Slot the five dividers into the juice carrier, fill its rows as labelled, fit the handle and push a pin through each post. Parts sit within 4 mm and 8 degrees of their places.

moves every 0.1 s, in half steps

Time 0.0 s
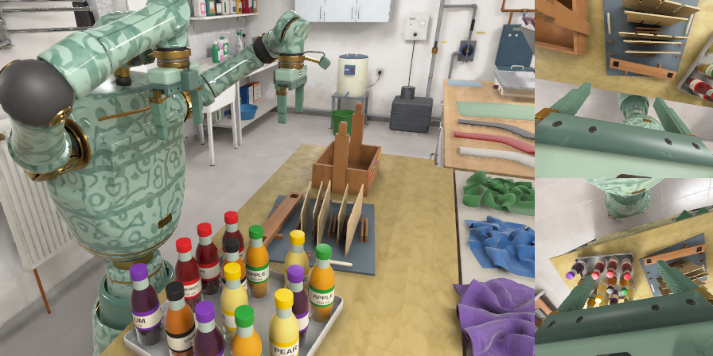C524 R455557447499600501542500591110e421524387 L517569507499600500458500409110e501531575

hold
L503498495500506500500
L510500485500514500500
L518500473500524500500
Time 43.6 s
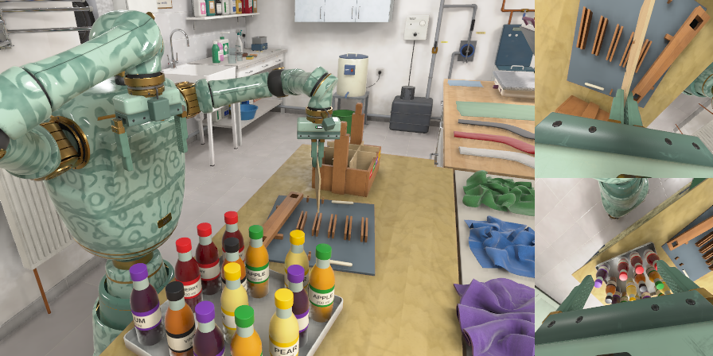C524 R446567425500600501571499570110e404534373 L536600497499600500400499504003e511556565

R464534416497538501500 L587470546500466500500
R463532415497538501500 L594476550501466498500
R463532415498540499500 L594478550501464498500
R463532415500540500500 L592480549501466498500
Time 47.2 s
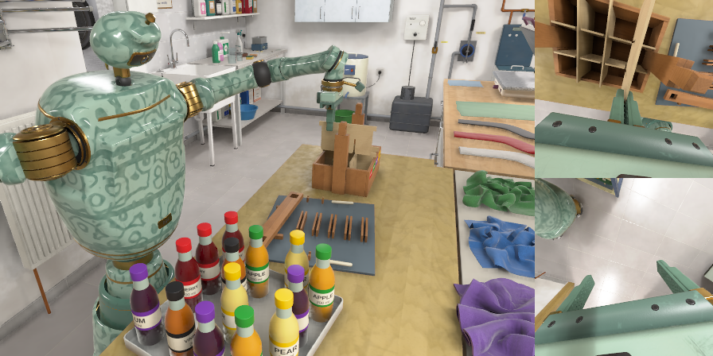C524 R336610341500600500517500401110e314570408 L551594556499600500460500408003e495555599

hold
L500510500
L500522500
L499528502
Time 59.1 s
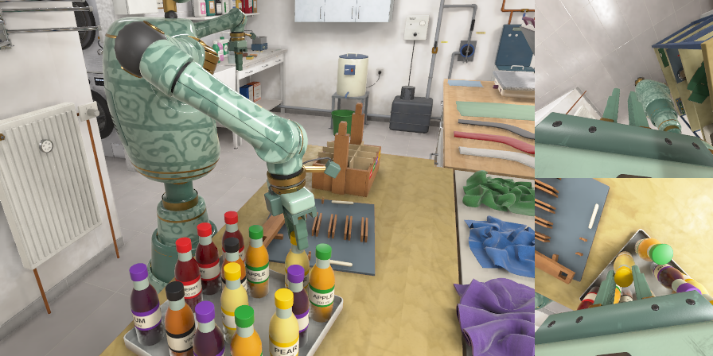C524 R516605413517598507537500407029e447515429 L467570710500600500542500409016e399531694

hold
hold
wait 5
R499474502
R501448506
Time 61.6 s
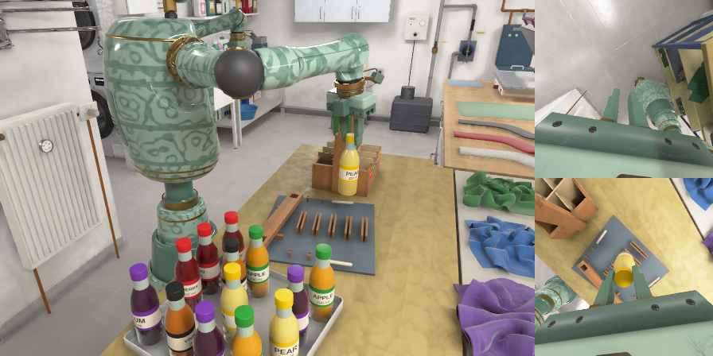C524 R555578486512599512567501426029e489526434 L467570710500600500542500409016e399531694

R553478600503488499500e600600559
R552478602503488499500
R551476604501488498500
R548478604501486498500
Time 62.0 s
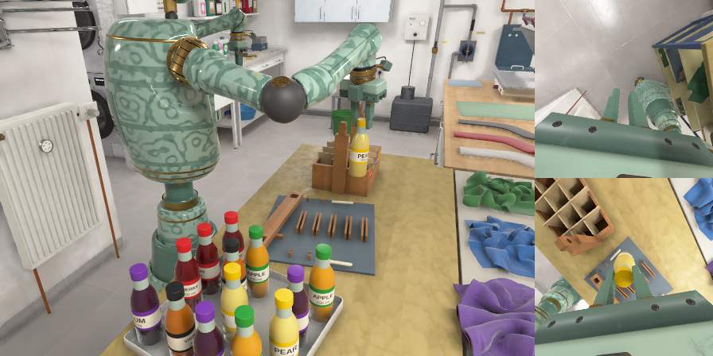C524 R566574507511599513574501432029e509543449 L467570710500600500542500409016e399532694

R543480605501486498500
R537482606501486498500
R532486608501486498500e556488585
R528488610501486498500e547476582
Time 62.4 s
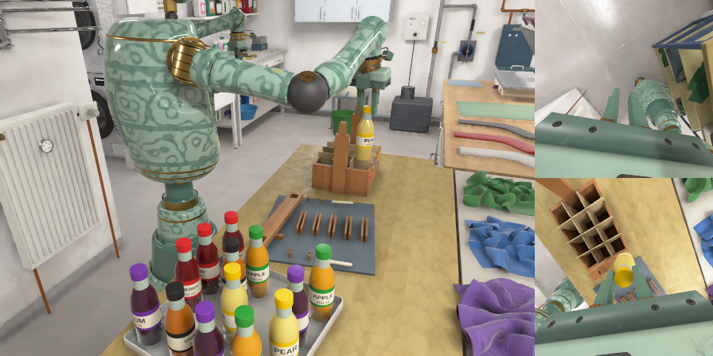C524 R574571530510599514580501440029e523543468 L467570710499600500542500409016e399532694

R522490611501488498500e542478585
R515492611500488500500e536484591
R509494612502486501500e529480589
R507496613503486499500e522480589
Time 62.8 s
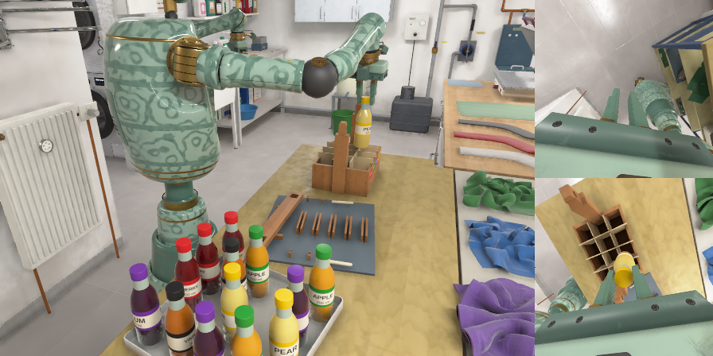C524 R577570553508598516586502448029e531539486 L467570710499600500542500409016e399532694

R504498613501488498500
R502498612501488498500
R501502611500486500500
R502508602500486500500
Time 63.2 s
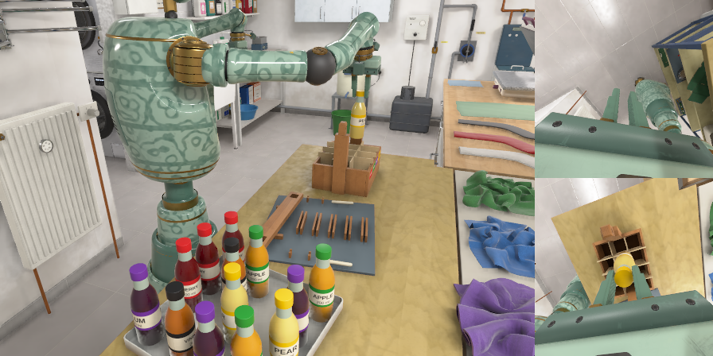C524 R577571576506599516590501457029e533535508 L467570710499600500542500409016e399531694

R501524570500490500500
R501534532503494499500e498508528
R499526504503496499500
hold
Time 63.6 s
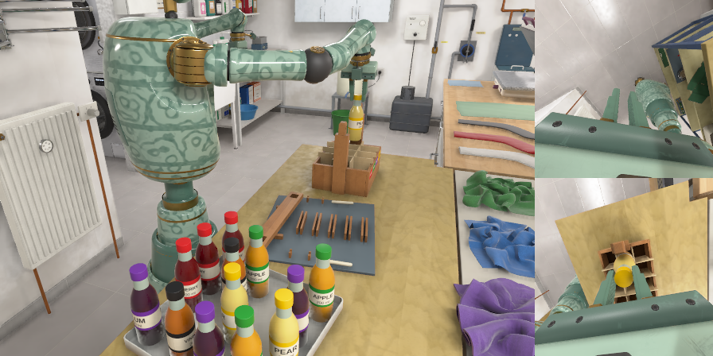C524 R578576583506598517592501461029e532536517 L467570710500600500542500409016e399532694

R498500496
hold
hold
hold
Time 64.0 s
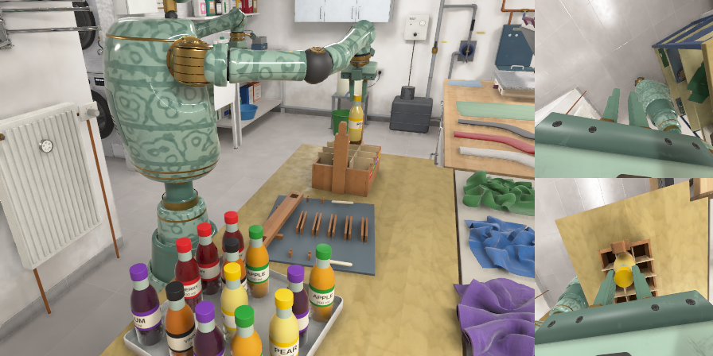C524 R578576583506598517592501461029e533536516 L467570710500600500542500409016e399532694

hold
R498498496
hold
hold
hold
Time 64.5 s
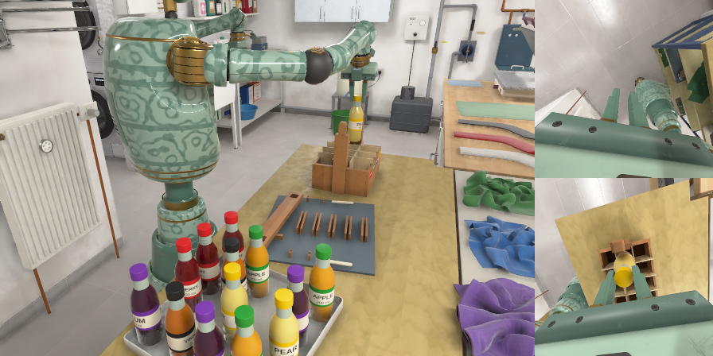C524 R578576583506598517592501461029e533536516 L467570710500600500542500409016e399532694

R503502507
R504510512
R502518511
R501526503
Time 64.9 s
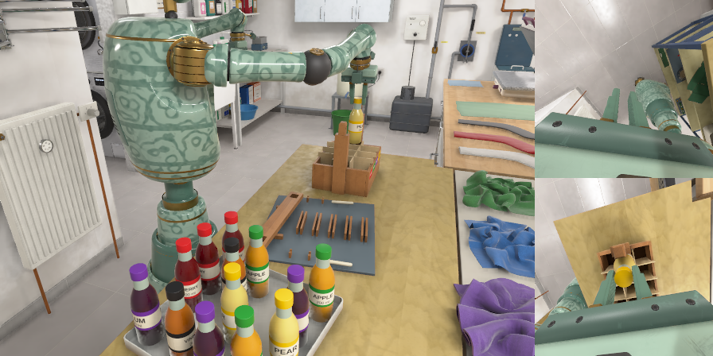C524 R578580585506598517592501461029e532537518 L467570710500600500542500409016e399532694

R499536497
R499548497
R498560499
R497568501
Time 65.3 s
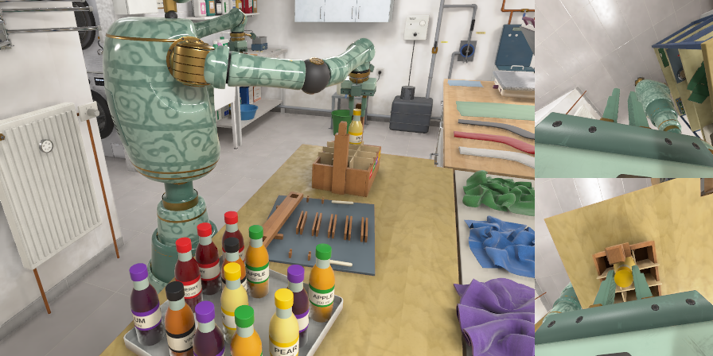C524 R579591585506598517592501461029e532543518 L467570710500600500542500409016e399532694

R498566499
R498558499
R498540499
R497526498
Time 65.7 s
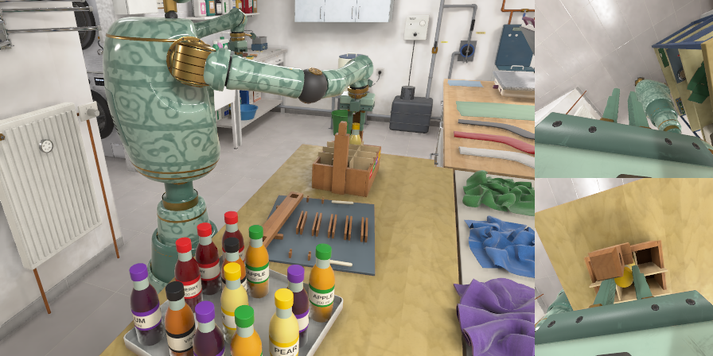C524 R579602585506598517592501461029e530550519 L467570710500600500542500409016e399532694

R498508499
hold
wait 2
R500498500
hold
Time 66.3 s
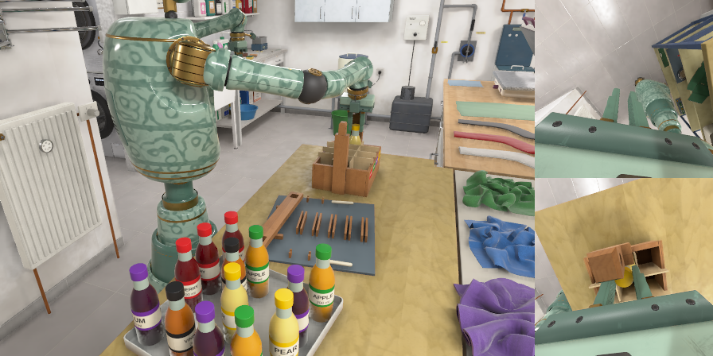C524 R578603585506598517592501461029e530550519 L467570710500600500542500409016e399532694

hold
hold
R498496499
hold
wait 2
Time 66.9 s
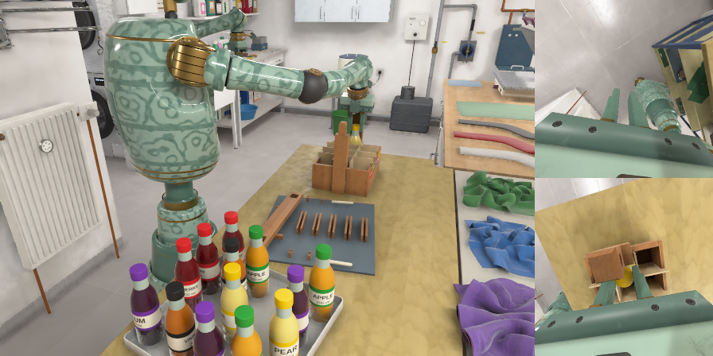C524 R578603585506598517592501461029e530550519 L467570710500600500542500409016e399532694

R500498500500500500512
hold
R498500499
hold
R499496497
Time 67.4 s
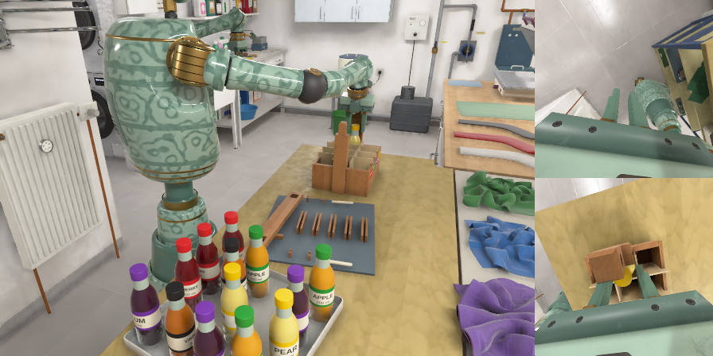C524 R578603585506598517592501461041e530550519 L467570710500600500542500409016e399532694

R498474499
R498454492500502500500
R497446464500510500500
R496454430501516498500
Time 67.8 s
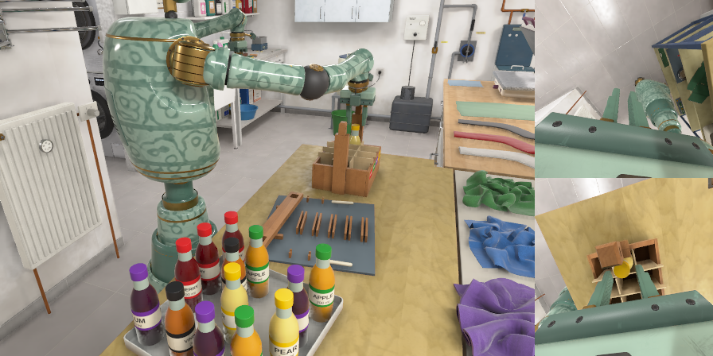C524 R578597584506598517591501460041e531547515 L467570710500600500542500409016e399532694

R495470403502518497500
R492488389501518498500
R491498384501518498500
R491500384501518498506
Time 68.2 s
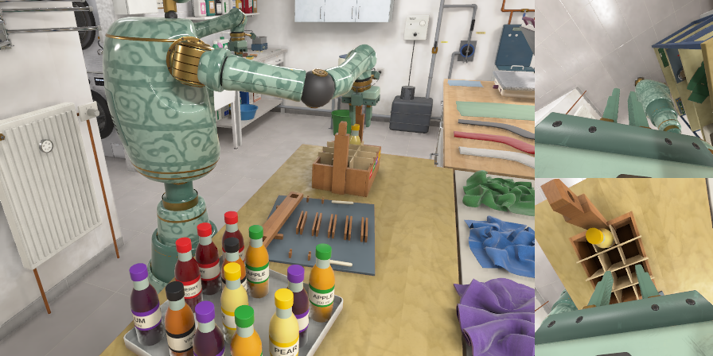C524 R577592564510598517586500448041e531547492 L467570710500600500542500409016e399532694

R491500384501516498500e471510396
R491500384500516500500
R489502382500518500500
R486502385501518498500
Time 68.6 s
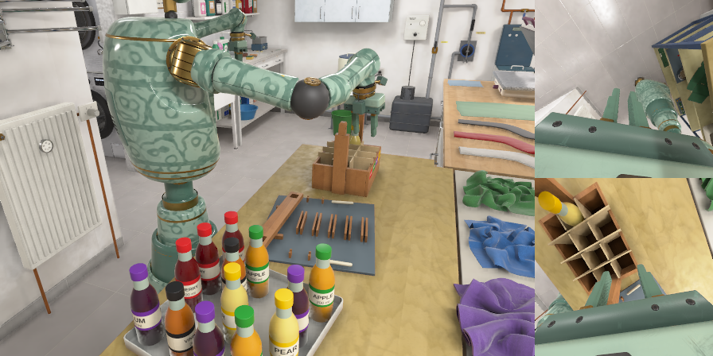C524 R575592537514598516578499437047e524548471 L467570710500600500542500409016e399531694

R480500386501518498500
R476498385501518498500
R473500386501518498500
R471500389501516498500
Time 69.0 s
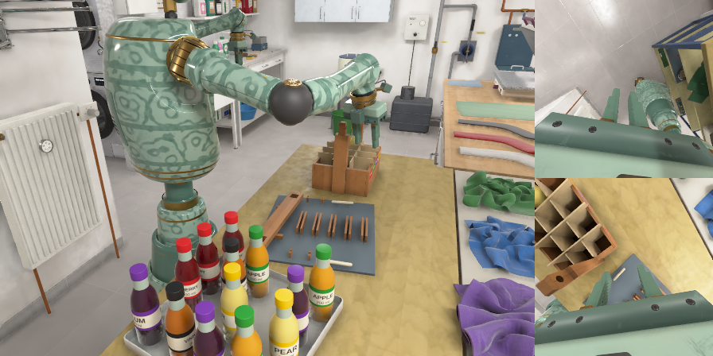C524 R571592513518597515569498427047e512545452 L467570710500600500542500409016e399532694

R465500390501516498500
R459500391501518498500
R457500395501518498500
R454500395501516498500
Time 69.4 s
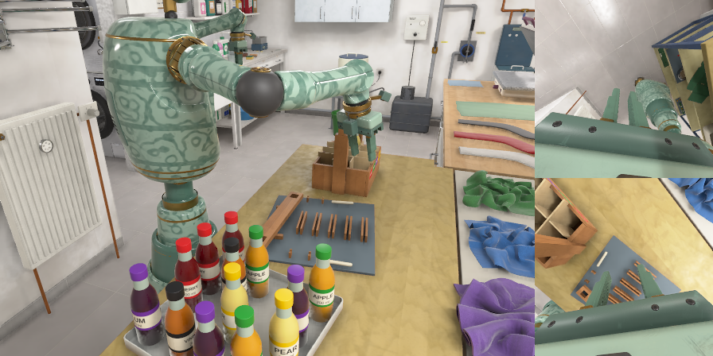C524 R563592491522597513559498419047e495535438 L467570710500600500542500409016e399532694

R453500394501516498500
R453500394501516498500
R452500396501516498500
R450500395501518498500
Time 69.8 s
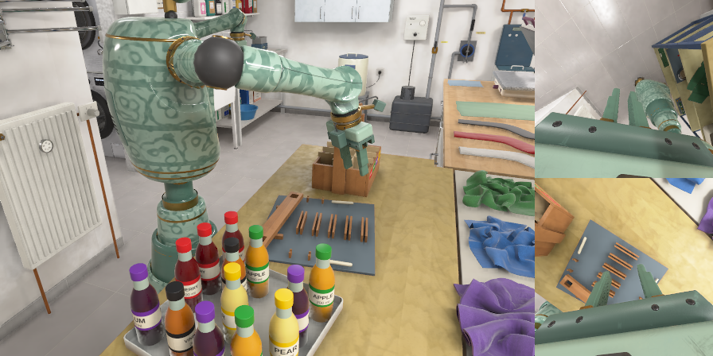C524 R554593469525596512549498413047e478520431 L467570710500600500542500409016e399531694

R450500395501518498500e427462490
R453500394501516498500
R452502396501516498500
R452502396500518500500
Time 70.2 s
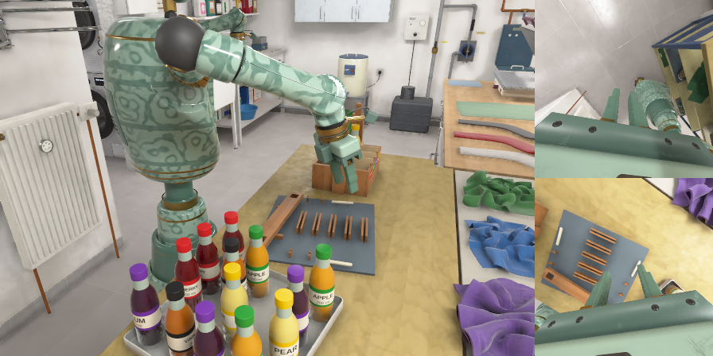C524 R544593447528596510538498407047e463512429 L467570710500600500542500409016e399531694

R452500396500518500500
R452500396501516498500
R450502395501516498500
R450502395501518498500e458512498
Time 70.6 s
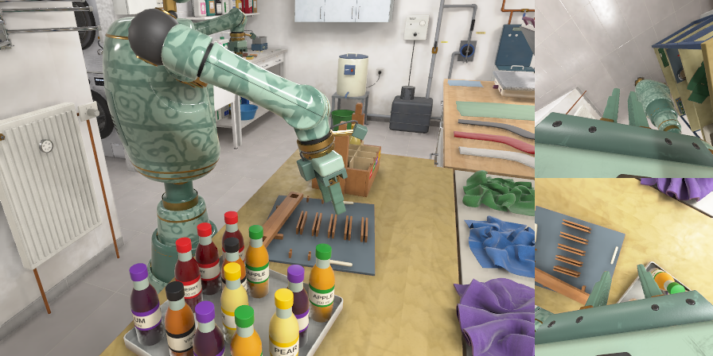C524 R534593425530595507526499403047e453510430 L467570710500600500542500409016e399531694

R452500396501518498500
R452500396501518498500
R450500395501518498500
R451502397501516498500
